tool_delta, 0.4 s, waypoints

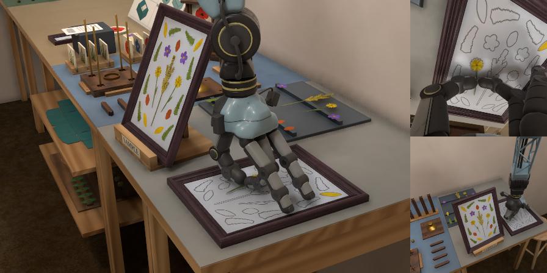R 52 549 927, 5 100 -6, 70 -8 -71, 1, tips 0 -15 158, 30 115 165, 0 9 160, -30 117 163. Camera 560, -2 44 90, 100 4 0

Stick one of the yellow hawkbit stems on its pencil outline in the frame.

R500500497500500500514t500493500i500506495m500509500r500504496
